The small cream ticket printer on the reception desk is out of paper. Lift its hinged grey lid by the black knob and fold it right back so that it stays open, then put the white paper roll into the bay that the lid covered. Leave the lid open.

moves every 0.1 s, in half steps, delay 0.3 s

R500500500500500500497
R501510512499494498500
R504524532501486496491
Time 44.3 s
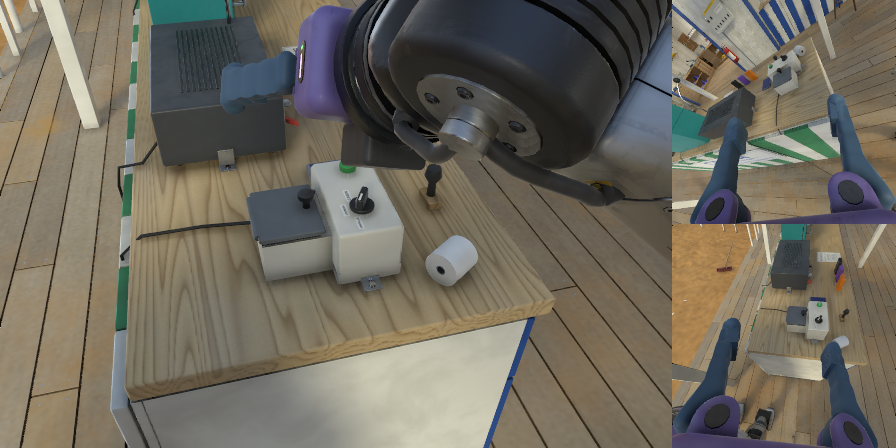C541 R497547335467554578594525522100e575571285 L388575347581539544531534411100e355627294

R506540554500476494500
R507554573500468492495
R508562578501466489500
R510564578503466489494
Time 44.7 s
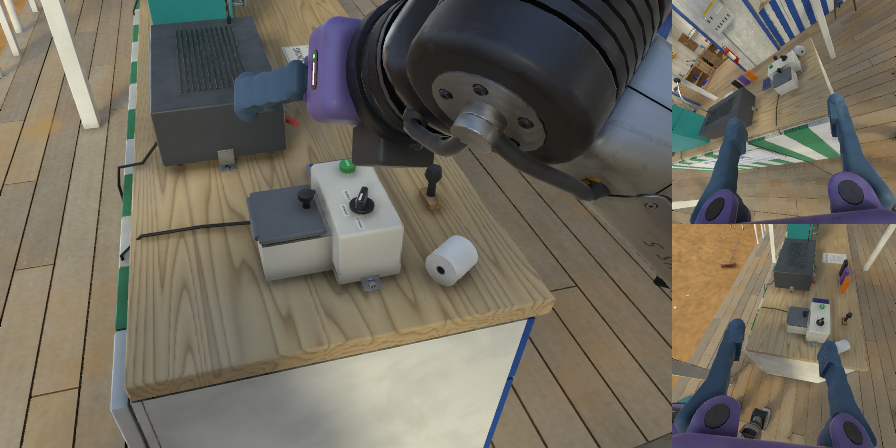C541 R498551340463554575593523529091e573577290 L388575347581539544531534411100e355627294

R510562578503464489500
R510560578501464489494
R508560578501464489500
R509562580503464489495
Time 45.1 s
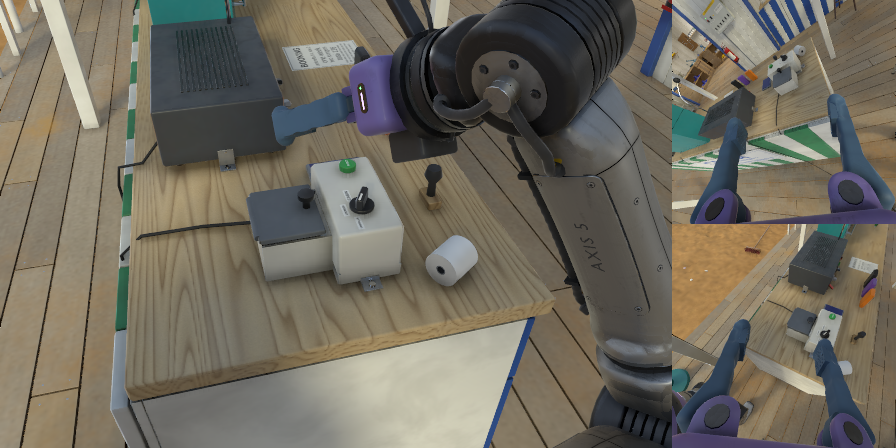C541 R499564357448557564583516554080e563601301 L388575347581539544531534411100e355627294

R511562580503466489500
R513560579501466489494
R510558578502464491500
R510558578504464491495e462494551
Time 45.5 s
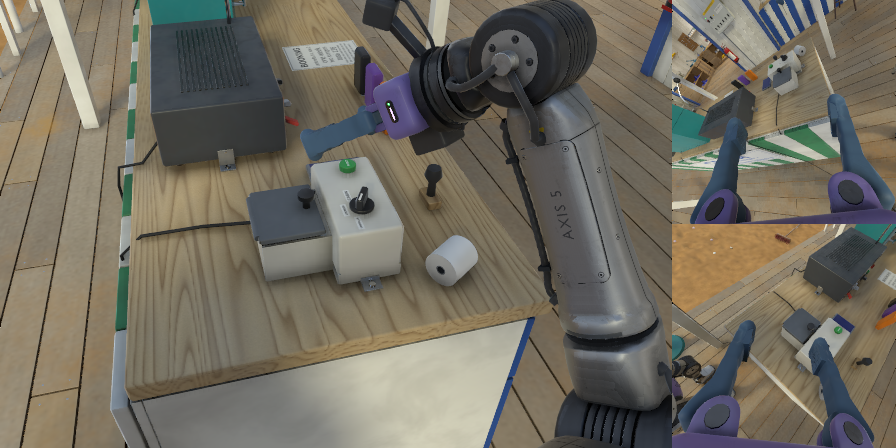C541 R501578374437561547565510575069e559608304 L388575347581539544531534411100e355627294

R510562578503466489500e455492557
R505564575503466489497
R498566571503466489500
R491570568503468489500
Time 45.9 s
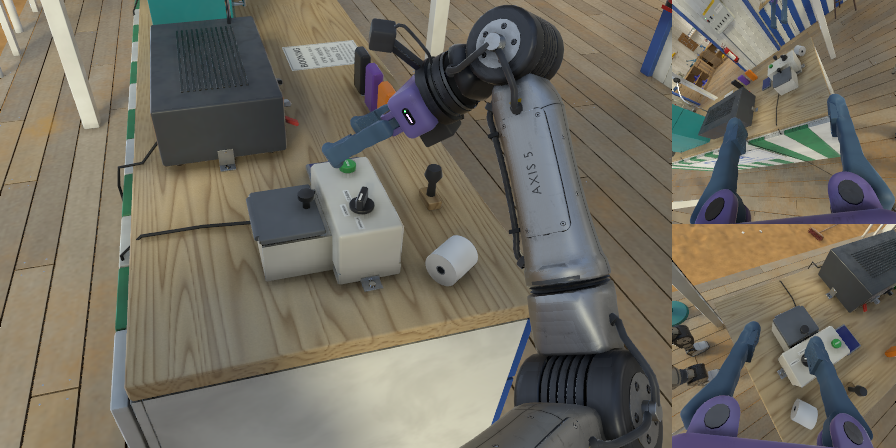C541 R503592392430565529542505590058e553607312 L388575347581539544531534411100e355627294

R485574562502472491500
R480576557502476491500
R481562544502480493500
R485540529502488493500
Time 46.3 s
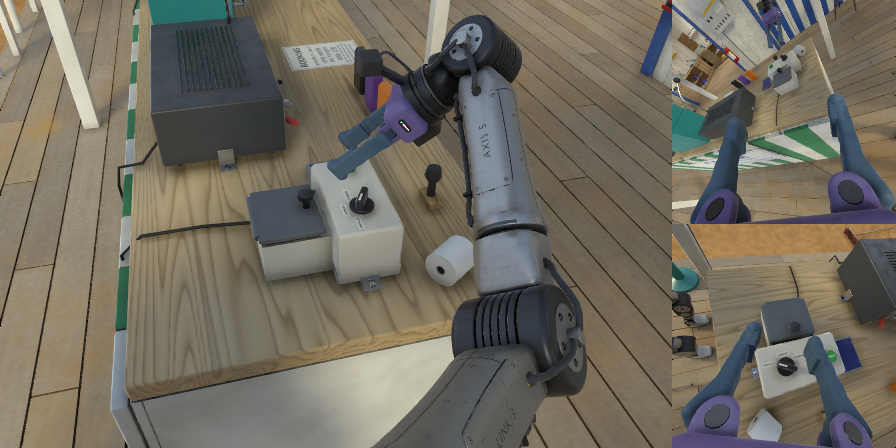C541 R501608407429570511517502598055e541603326 L388575347581539544531534411100e355627294

R493520514503496495500
R500508506
R501500502500500500500
hold
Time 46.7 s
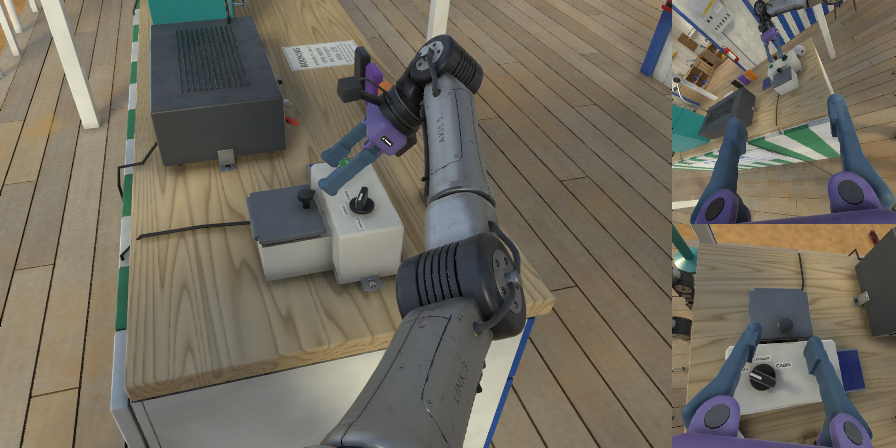C541 R497620415432573502504500600055e529596335 L388575348581539544531534411100e355627294

R500498500500500500496
R494508502
R482522503500500500491
R470534504
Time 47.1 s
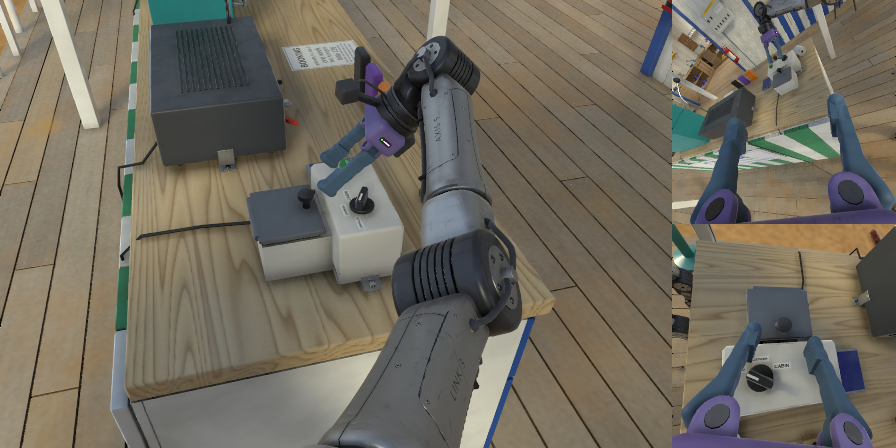C541 R497621415432573502503500600055e528596336 L388575348581539544531534411100e355627294

R466540503500502500497
R469536502
R473528501
R482520501
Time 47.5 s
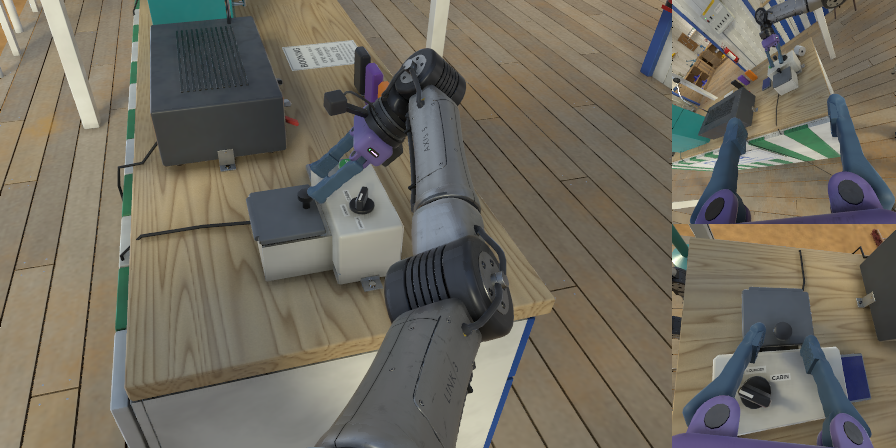C541 R492626416432573502503500600043e526598336 L388575348581539544531534411100e355627294

R488514501
hold
R498502501
R500500500500500500460
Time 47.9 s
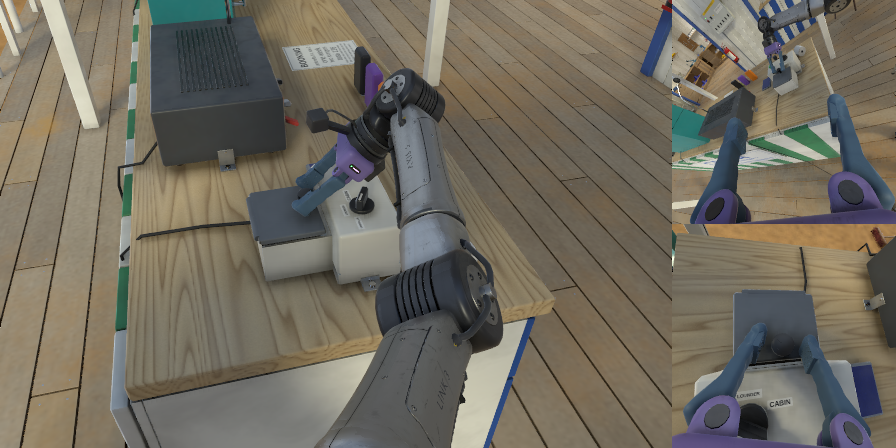C541 R487632416432573503504500600043e524602335 L388575347581539544531534411100e355627294

R500500500500500500460
R500500500500500500460
R500500500500500500476
hold
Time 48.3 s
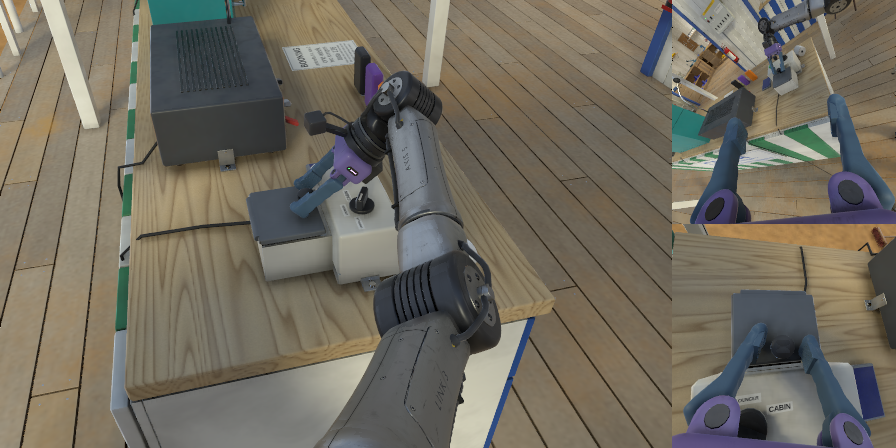C541 R487632416432573503504500600035e524603335 L388575347581539544531534411100e355627294

hold
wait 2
R496488501506500492500
R492476500511500485500
R483458498515498479500
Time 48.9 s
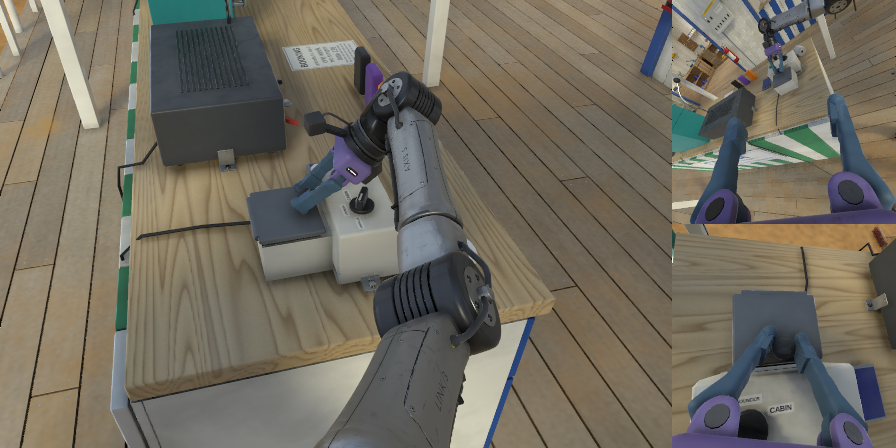C541 R486633416432573502504500600020e524603335 L388575347581539544531534411100e355627294

R474450496518496475500e501498498
R470460495517496471500
R465464495517494471500
R461468492517494469500
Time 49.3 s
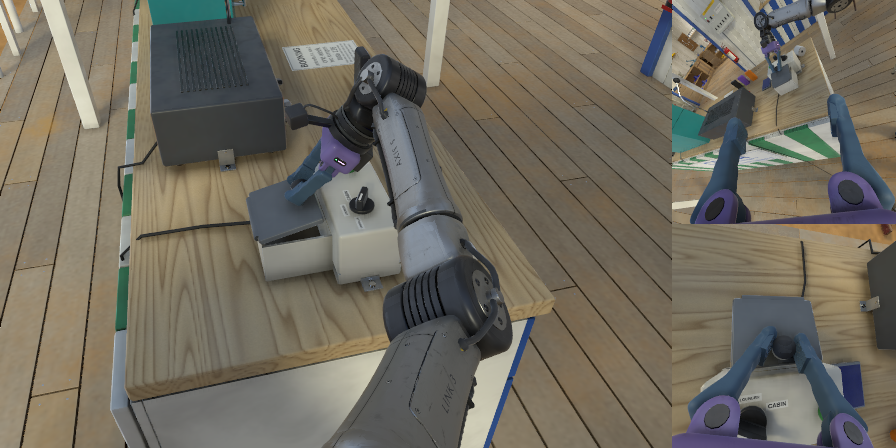C541 R485628415440580507503494600020e526603334 L388575348581540544531534411100e355627294

R454472491517492469500
R452478492515490469500
R452486490513490470500
R450492490511490470500
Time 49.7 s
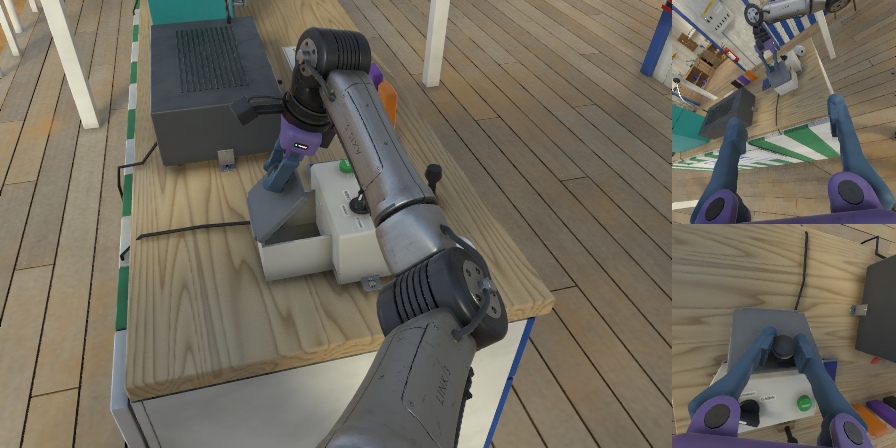C541 R477621414460590516496481598019e525602335 L388575348581540544531534411100e355627294

R450498490509490471500
R454502491507490473500
R461504494507492478500
R472502495505494486500
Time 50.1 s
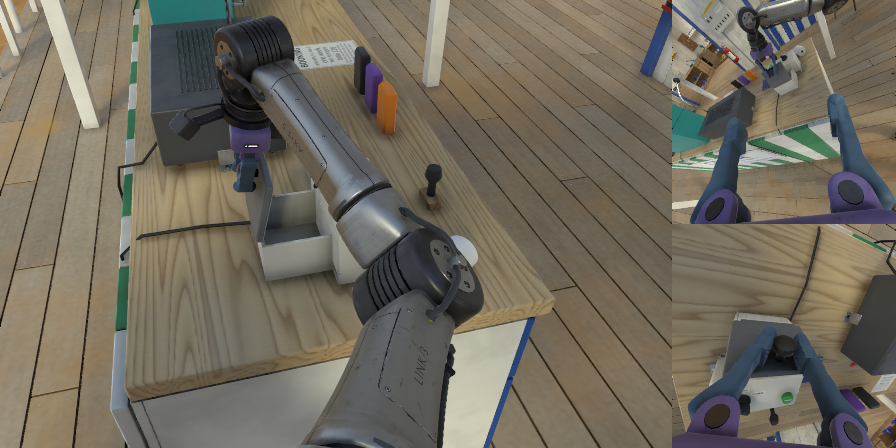C541 R467619411481595523484474595019e519599338 L388575348581540544531534411100e355627294

R481500497502496493529
R485496498501498498500
hold
hold
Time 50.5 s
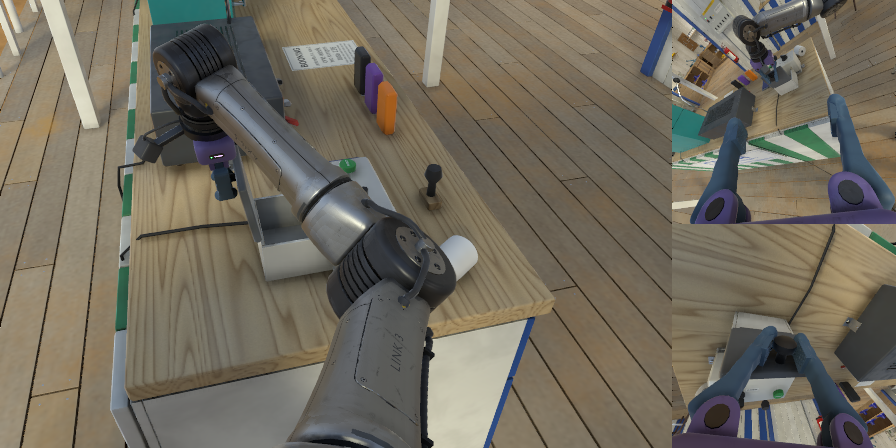C541 R460622409498596527473473593019e513597340 L388575348581540544531534411100e355627294

hold
hold
L500500500
R500500500
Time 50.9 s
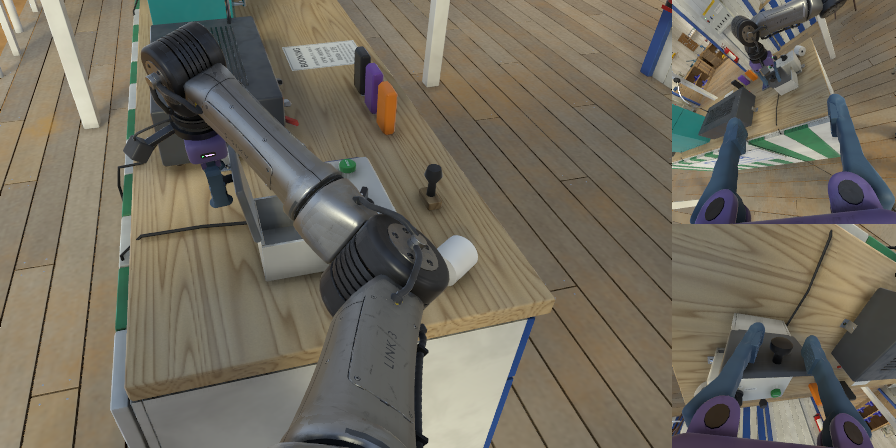C541 R458621409499596528472473592048e511597341 L388575347581539544531534411100e355627294

hold
hold
R496476493504498501500
R494446483509498502500
R497422474513498503500e525470502
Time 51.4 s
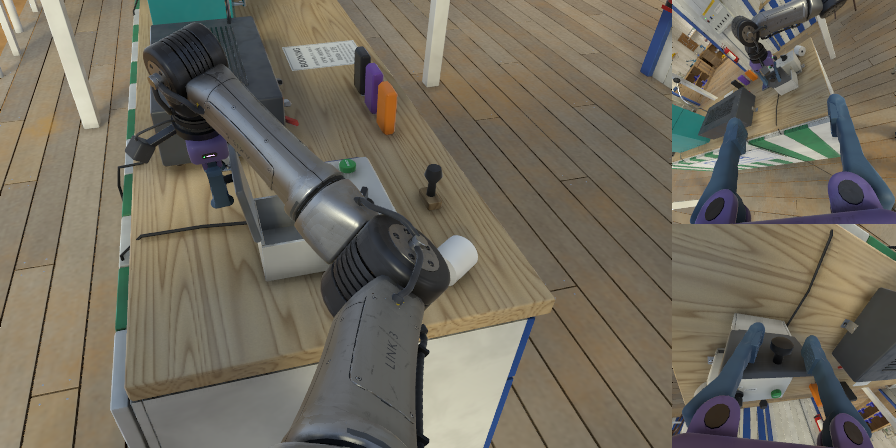C541 R459621409499596528473473592048e512597340 L388575347581539544531534411100e355627294

R508416469514500507505
R540446473506508517500
R574486481499518527510
R595510485495522530500
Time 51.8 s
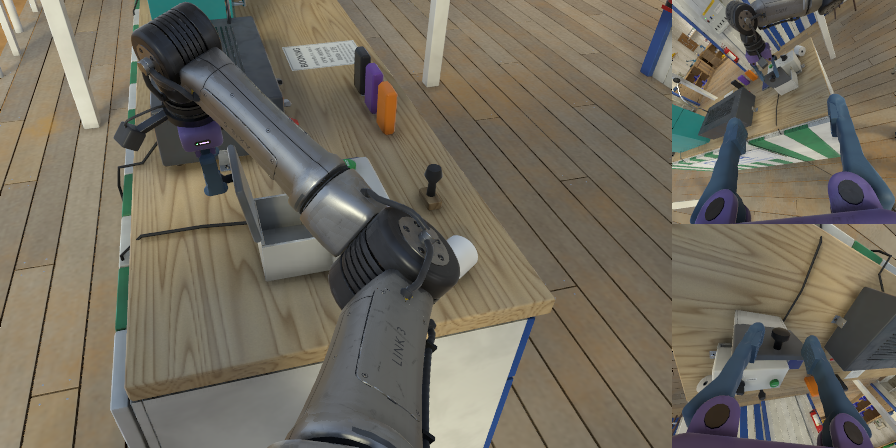C541 R458611406497594534472467590048e515594341 L388575347581539544531534411100e355627294

R602516488495522530504
R602516486498520532500
R602518486498520532505
R602524488495522530500
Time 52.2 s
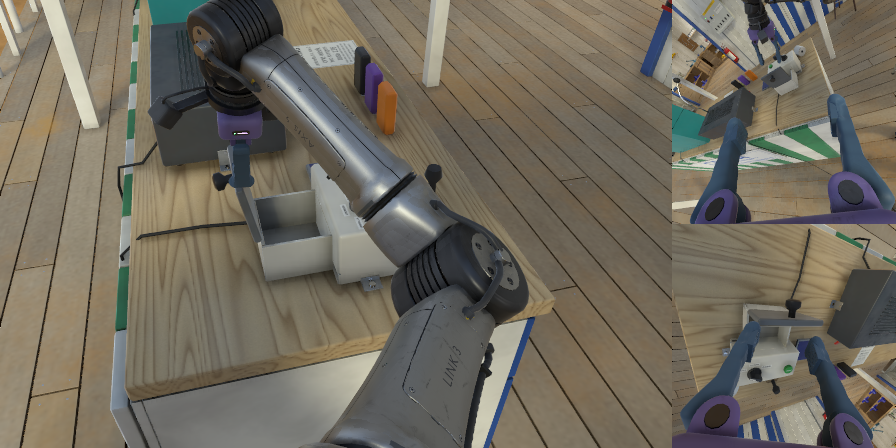C541 R472604401485592537488461591058e530596334 L388575348581539544531534411100e355627294

R600530488495522530503e572514421
R596534487495522530500
R594538488497522530503
R594542488497522530500
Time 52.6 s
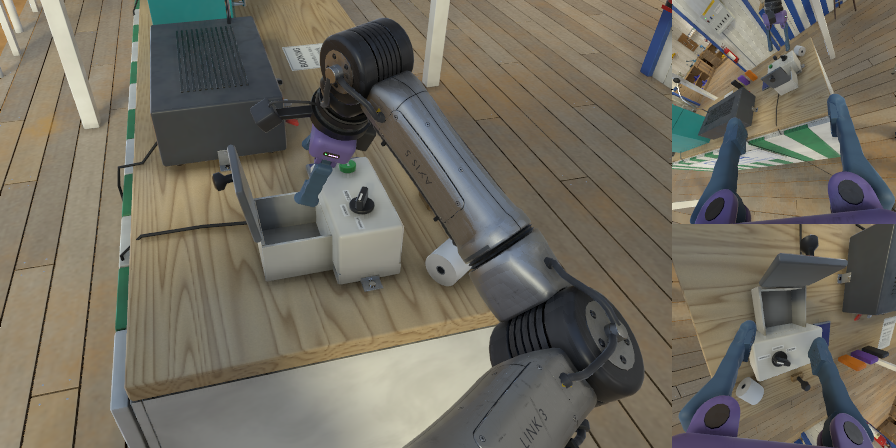C541 R494609398469587539513463592067e550600319 L388575347581539544531534411100e355627294

R592546488495520530503
R590550489495520530500e534494431
R590554489497522530500e519514439
R590558489497522530500e505536449
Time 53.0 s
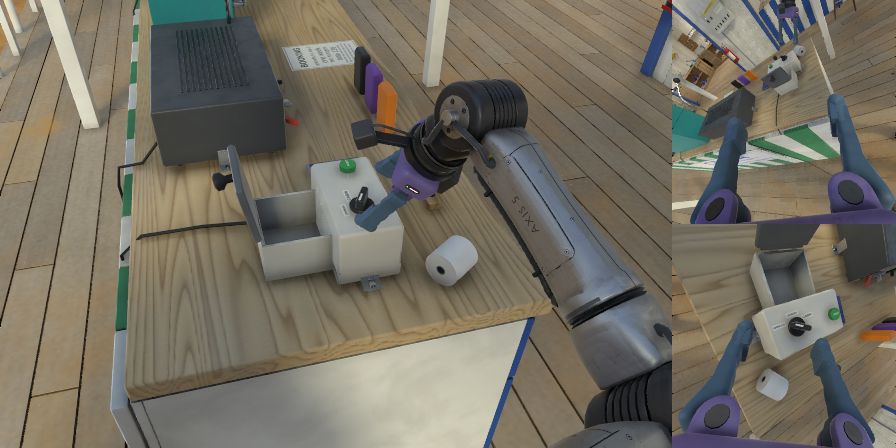C541 R516617395457579543536471589073e565599300 L388575347581539544531534411100e355627294

R590558489495522530505
R586556488495522528500
R578550490496520526500
R558538491497514519500
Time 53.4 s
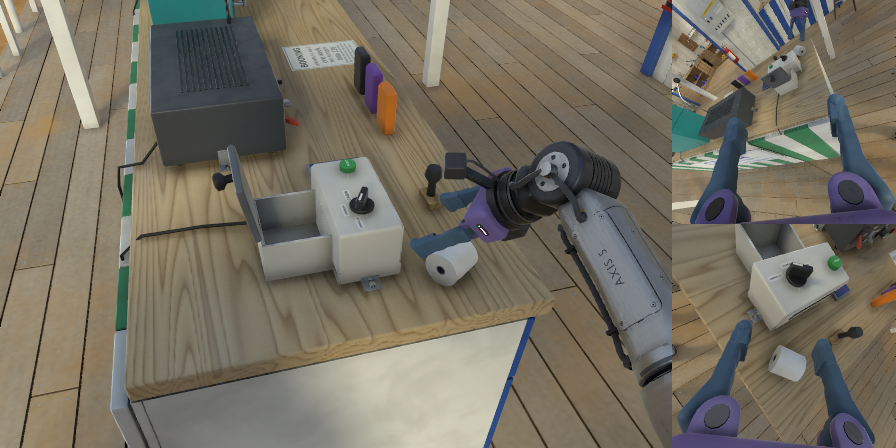C541 R536628393446568550555484582076e569602287 L388575347581539544531534411100e355627294

R536526495499508513500
R516512498499504504500
hold
hold
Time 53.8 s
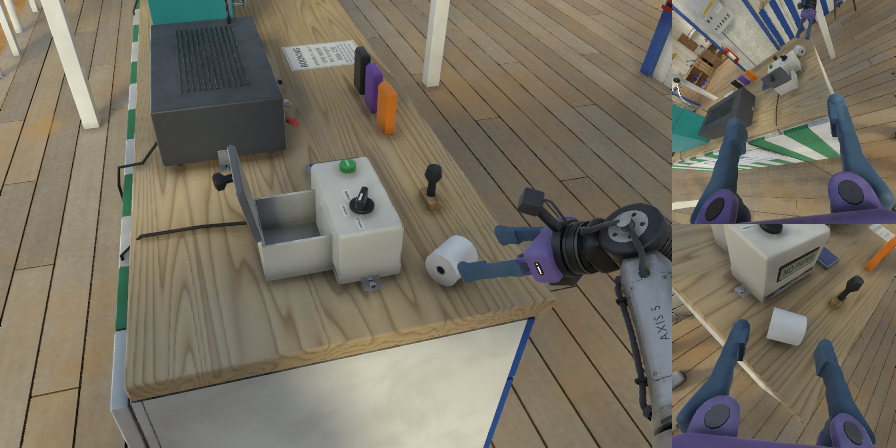C541 R553638391441558556568498573081e567610282 L388575347581539544531534411100e355627294

hold
R487514514
R474528526500500500497
R465534534
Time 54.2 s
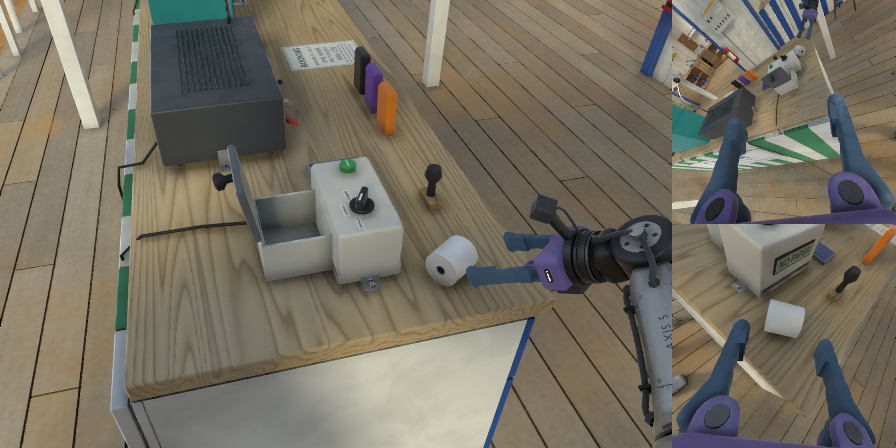C541 R555640391441557557569500572081e567611282 L388575347581539544531534411100e355627294

R464534536500500500495
R468530529
R476522521
R485516514
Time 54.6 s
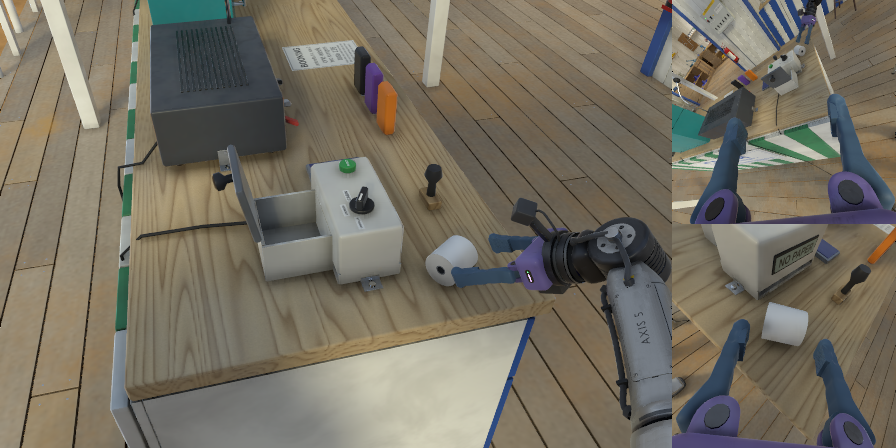C541 R550645395441557557569500572079e564614286 L388575347581539544531534411100e355627294

R490510509
R495504505
hold
hold
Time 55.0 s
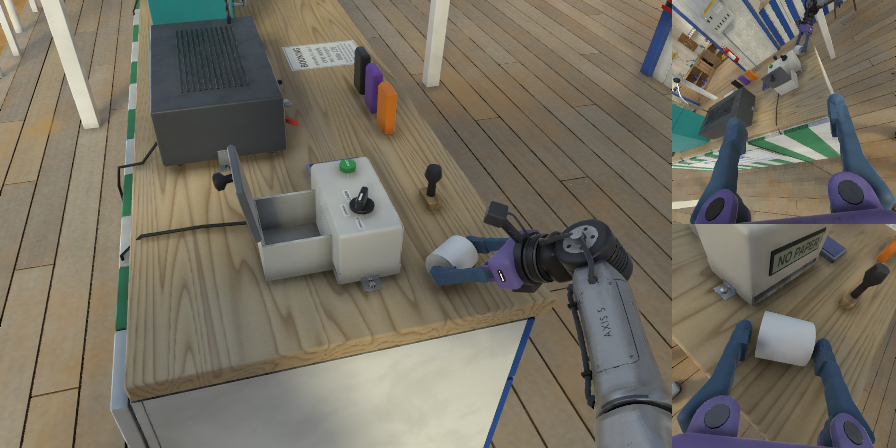C541 R544650401441558556569500572076e561616291 L388575347581539544531534411100e355627294

R500500500500500500460
R500500500500500500460
R500500500500500500460
R500500500500500500460
R500500500500500500490
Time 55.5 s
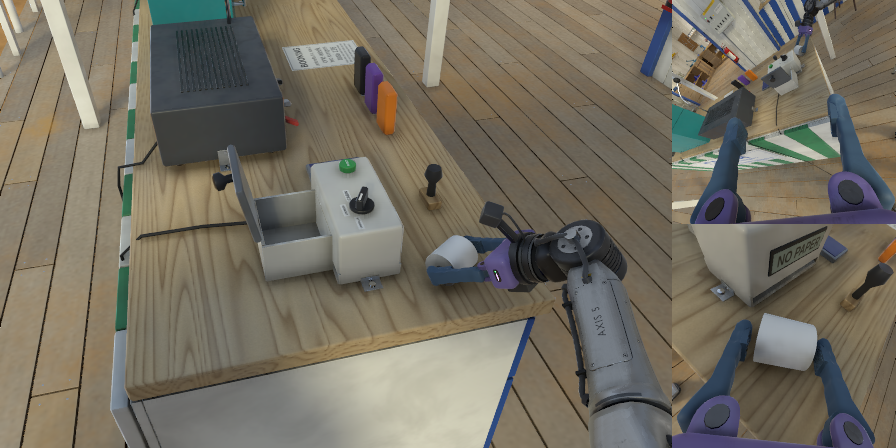C541 R544651401441558557569500572076e560617292 L388575347581539544531534411100e355627294

R500500500500500500490
R500500500500500500490
R500500500500500500490
hold
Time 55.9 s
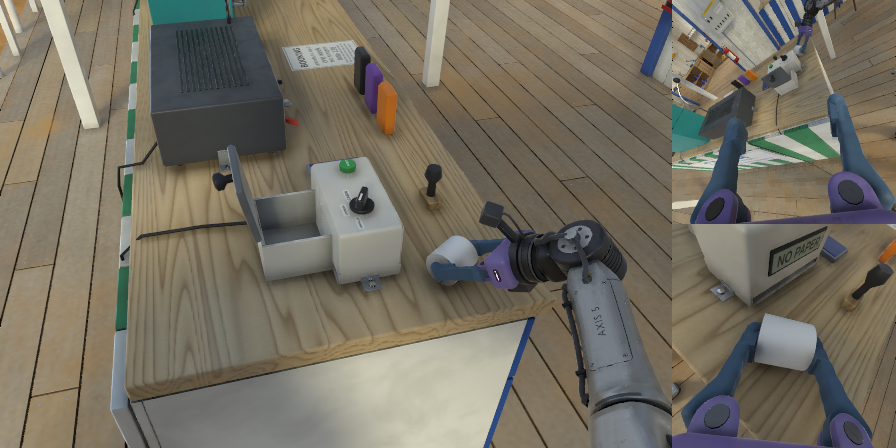C541 R544651401441558557569500572054e560617292 L388575347581539544531534411100e355627294

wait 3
R496476501499496498500
R490450503499494496500
R484424502498490494500
R476410504498488492500
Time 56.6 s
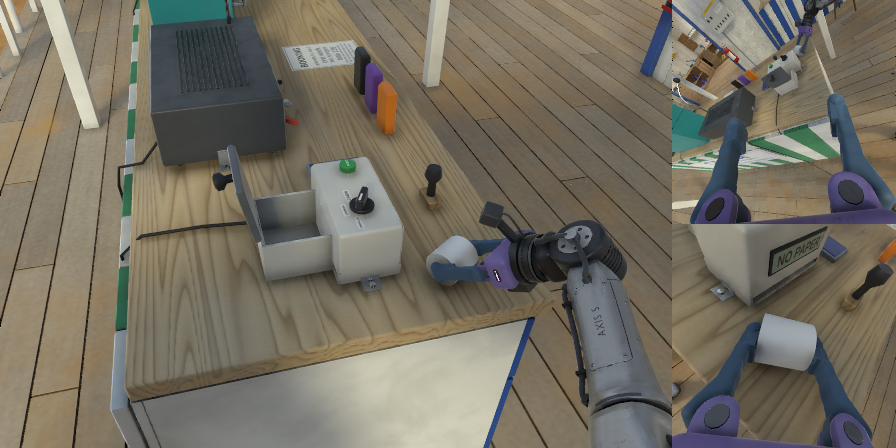C541 R544650401441558556569500572054e560617292 L388575347581539544531534411100e355627294

R467406507497486490500
R457414509497484490500e495472536
R451430511497480488500
R447448512496476486500
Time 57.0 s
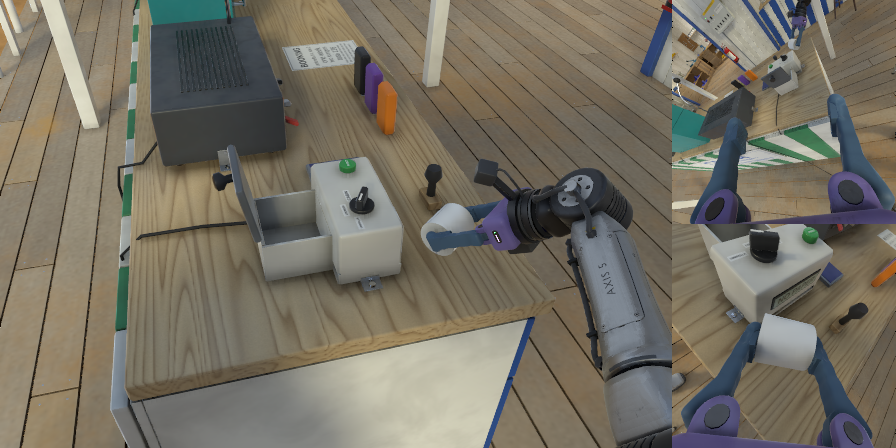C541 R540636402440561552564498577054e563609294 L388575347581539544531534411100e355627294

R447464512496474485500
R449474509495472483500
R447478510495472481500
R441482513495472481500
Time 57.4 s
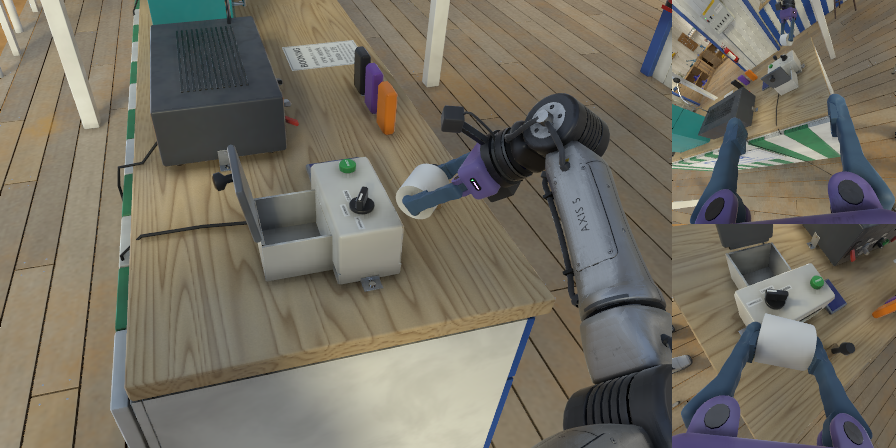C541 R528619405439569539549494587054e561604304 L388575347581540544531534411100e355627294

R438488514495472481500
R436492515495472481500
R434494515495470481500
R434496515495470481500
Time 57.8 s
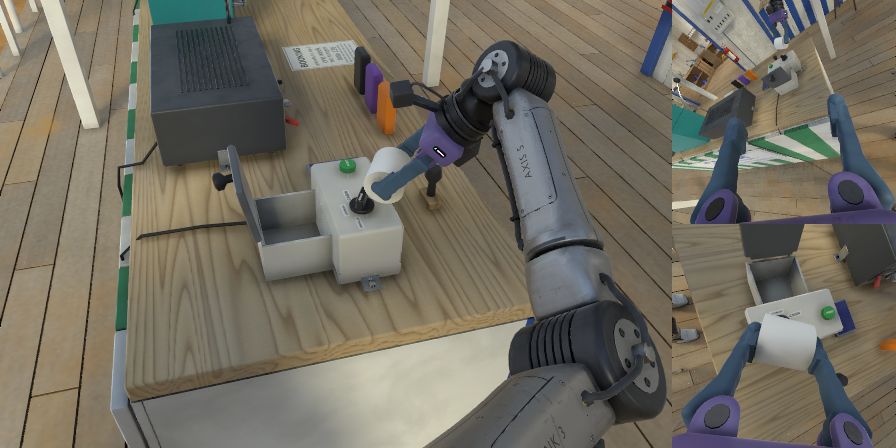C541 R516615407443579523528492596054e552600317 L388575347581540544531534411100e355627294

R432496516495472481500
R434498515497472480500
R440504514497472480500
R447516512495474481500
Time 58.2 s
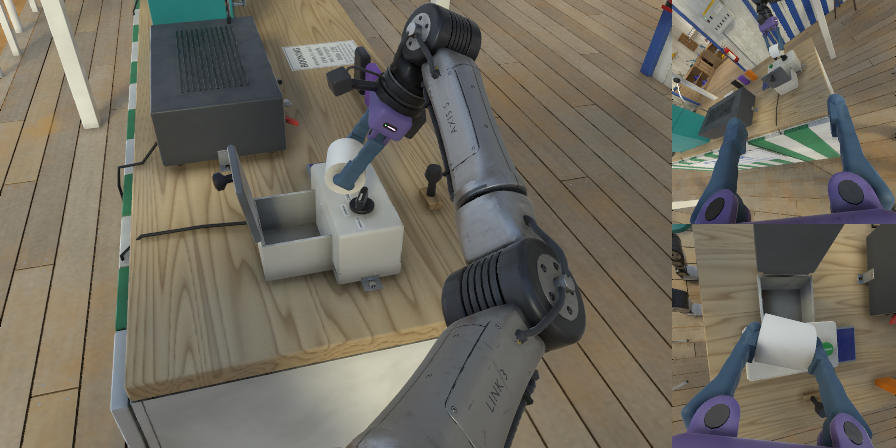C541 R501614410452587508504494600054e539594330 L388575347581540544531534411100e355627294

R453534510496478485500
R457548509497484490500
R471546508498490494500
R486534504
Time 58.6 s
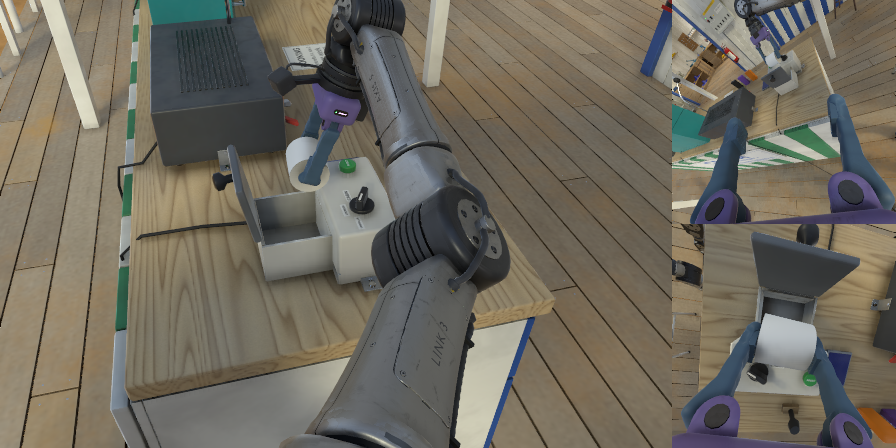C541 R488616413465594496483498599054e523587339 L388575347581539544531534411100e355627294

R496516501
R498504501
R500500500500498500500
hold
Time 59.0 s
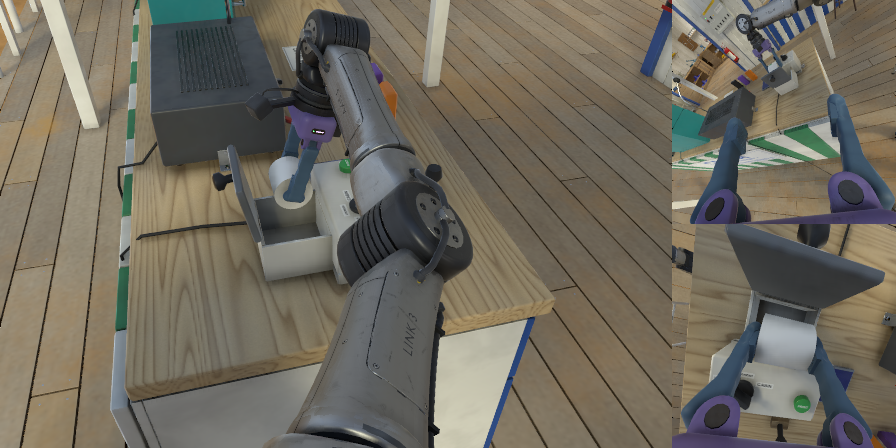C541 R483625414469595492477500597054e516588342 L388575348581539544531534411100e355627294

hold
R500518500
R498540501
R498556501
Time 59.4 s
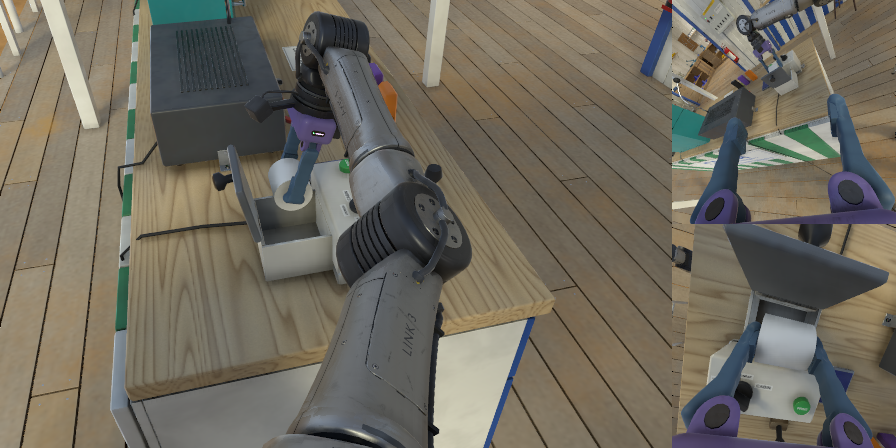C541 R483625414469595492476500597054e515588342 L388575347581539544531534411100e355627294

R500560500
R502560499
R500558500
R500548500
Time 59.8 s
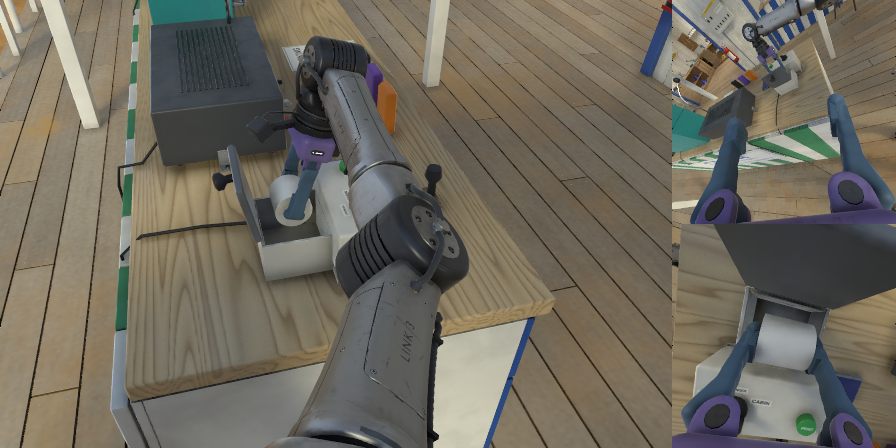C541 R483634414469595492476500597054e515592341 L388575348581539544531534411100e355627294

R500534500
R502526499
R500520500
R500512500
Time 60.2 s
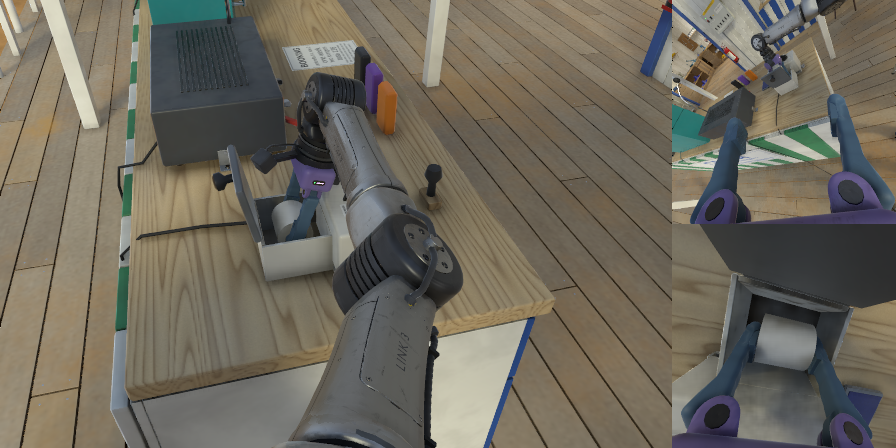C541 R483646414469595492476500597054e514596340 L388575348581539544531534411100e355627294

hold
R500500500
hold
R500500500500500500512
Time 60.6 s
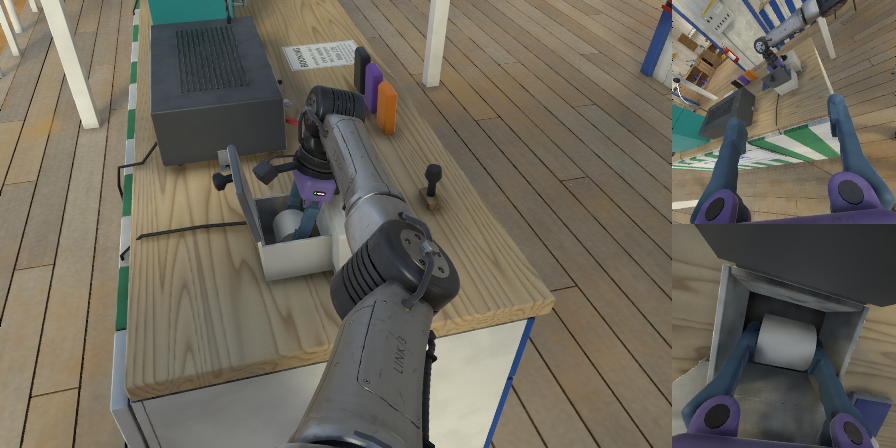C541 R483650414469595492476500597054e514598340 L388575347581539544531534411100e355627294

hold
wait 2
R500496500
R502474501
R507448502
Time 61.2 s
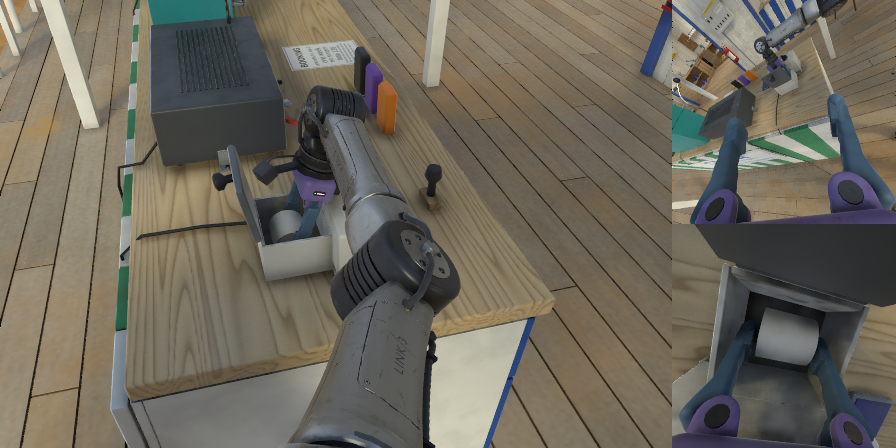C541 R483650414469595492476500597066e514598340 L388575347581539544531534411100e355627294

R509424502e507474504
R513412501e506468507
R516406500
R521406494500500500512
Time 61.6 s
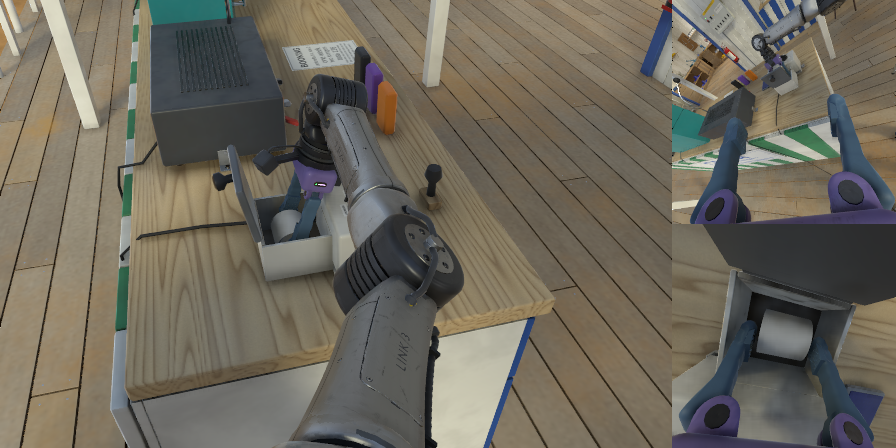C541 R483644415469595492476500597066e515596340 L388575348581539544531534411100e355627294

R533416485
R543430476500500500516
R538452478
R525470485
